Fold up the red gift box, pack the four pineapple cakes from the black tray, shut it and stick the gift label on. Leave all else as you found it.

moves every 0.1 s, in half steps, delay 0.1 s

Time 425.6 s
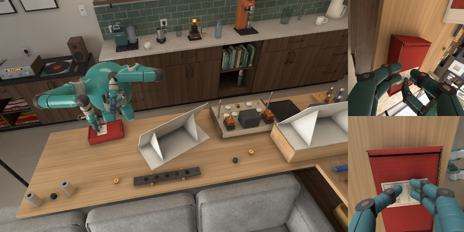C543 R363727470503600501473500596013t500484646i512514646m488515647e287677483 L384715497495573431540439432015t500516646i512485647m488485647e459685552

R511494458
R508508463
R504516486
R502514499
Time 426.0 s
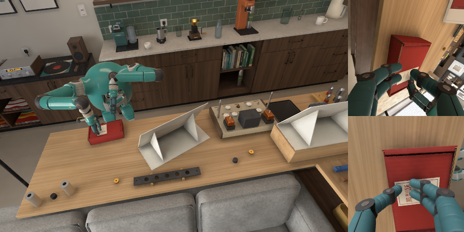C543 R364727463503600501473500596013t500484646i512514646m488515647e290678482 L384715497495573431540439432015t500516646i512485647m488485647e459685552

hold
hold
hold
R499486503t500491500i500508500m500508499 L501482497502502499500t500507500i500493500m500493500
R491462505501500497500t500489500i500509500 L506464498504502501500t500508500i500492500m500492500
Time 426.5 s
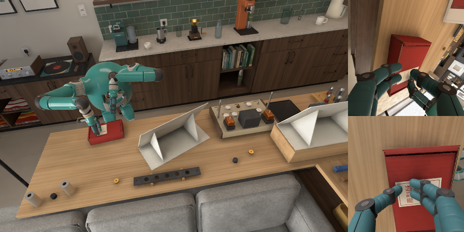C543 R364727463504600500474501596012t500485645i512514646m488515647e290678482 L384715497495573431540439432015t500516646i512485647m488485647e459685552

R460444514499502490500t500492500m500507500 L529450498515504505500
R428440525496502482500t500497500e403484532 L557448499529510509500
R411440530495502479500i500501500e384488545 L573448497539514514500
R407440531494502477500t500501500m500501500 L583450496544514516500
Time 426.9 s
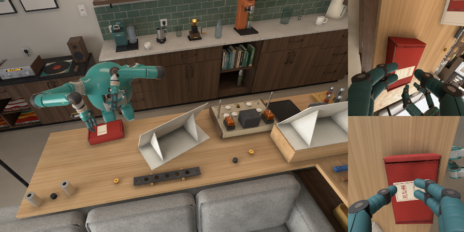C543 R354716467512599498475505597030t500475645i512523646m488522647e273675488 L392705497488582444538451421030t500524646i512477647m488477647e464682559

R407444531494502477500 L586454497544516516500
R409444530496500478500 L578458498540516516500
R407442531496500478500 L551474499527510510500
R413446529496502478500 L517490500
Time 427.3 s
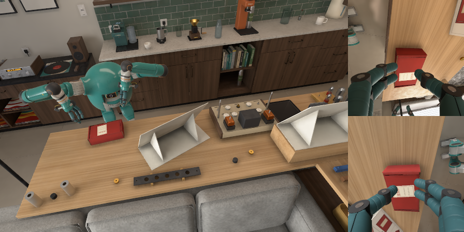C543 R335703473530595494477513596030t500476645i512523646m488523647e250678502 L409695497472592473533482407030t500524646i512477647m488477647e466682561

R445468519
R481490507499500496500
R502500499
hold
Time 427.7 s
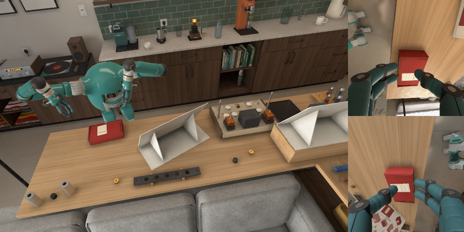C543 R325697476537592492479517596030t500476645i512523646m488523647e243680508 L409695498472592475532484407030t500524646i512477647m488477647e466681561

hold
hold
hold
hold
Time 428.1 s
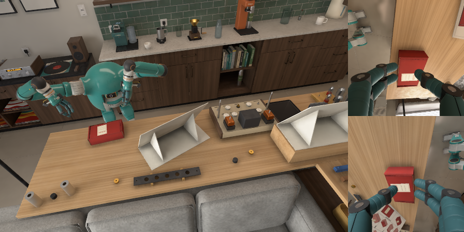C543 R325697476537592492479517596030t500476645i512523646m488523647e244680508 L409695498472593474532484407030t500524646i512477647m488477647e466681561

hold
hold
hold
hold
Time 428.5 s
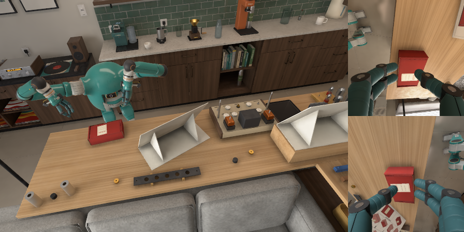C543 R325697476537593492479517596030t500476645i512523646m488523647e244680507 L409695497472593474532484407030t500524646i512477647m488477647e466681561

hold
hold
hold
hold
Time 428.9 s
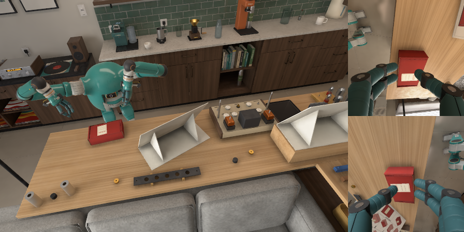C543 R325697476537593492479517596030t500476645i512523646m488523647e244680507 L409695497472593474532484407030t500524646i512477647m488477647e466681561

done
